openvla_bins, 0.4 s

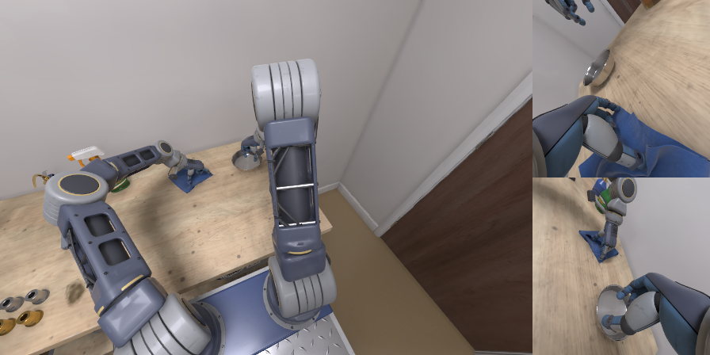R -67 -85 790, 0 66 75, -86 -39 34, 20, tips 12 16 105, 13 62 105, 5 37 63, -8 34 56. L -310 1 884, -2 67 74, -87 36 -35, 54, tips 13 5 104, 13 -87 103, 5 -37 62, -8 -34 56. Camera 681, 0 -66 -75

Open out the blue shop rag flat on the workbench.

128 128 128 128 128 128 64 128 128 128 128 128 128 128 128 128 128 128 128 125 130 127 128 128 128 154 128 128 128 127 134 130 128 128 128 128 128 128
